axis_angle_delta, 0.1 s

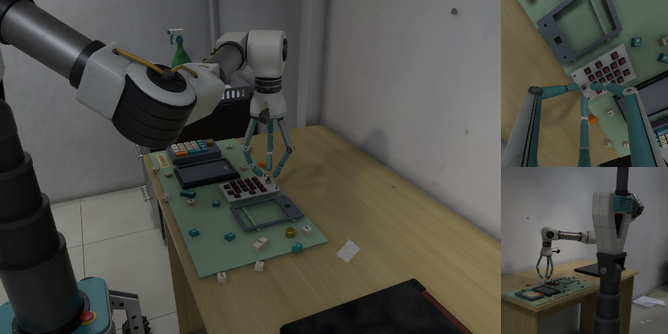R 582 -156 51, 0 1 -100, -50 86 0, 27, tips 0 -20 200, 17 10 200, -17 10 200. Base. Camera 222 -960 528, 32 82 -47, 93 -37 -2

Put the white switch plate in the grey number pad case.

position: 0.0 0.0 -0.4; rotation: -0.49 0.51 -0.71 0.7; gripper: 2.6; thumb: 0.0 0.1 0.0; index: -0.1 -0.1 0.0; middle: 0.1 -0.1 0.0
base: 0.0 0.0 0.0
